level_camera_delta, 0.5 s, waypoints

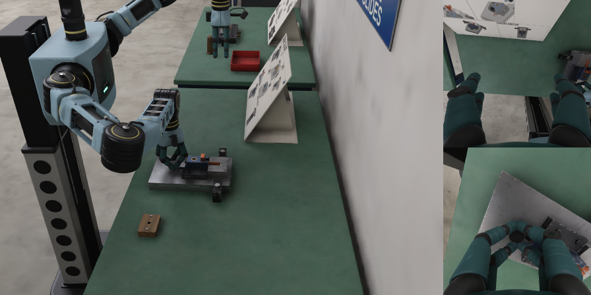R -167 793 1123, 0 100 0, 92 0 40, 0, tips 19 -5 129, 19 5 129, -19 6 130, -19 -4 130. L -9 537 1453, 0 100 0, -2 0 -100, 112, tips 19 66 131, 19 -66 131, -19 -66 131, -19 66 131. Base. Camera 847, -1 55 84, 100 1 0

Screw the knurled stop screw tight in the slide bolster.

R500499500499635500500t500526482i500464468m500463467r500539465 L500500500500500500500 B500500500
